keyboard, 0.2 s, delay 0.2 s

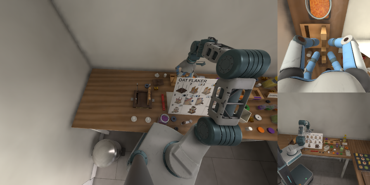R 342 640 491, 0 100 0, -73 0 -68, 42, tips 0 -31 157, 30 0 157, 0 30 157, -31 0 157. Base. Head 34 62. Camera 758, 0 88 47, 100 0 0

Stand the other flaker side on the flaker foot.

> f5 x1
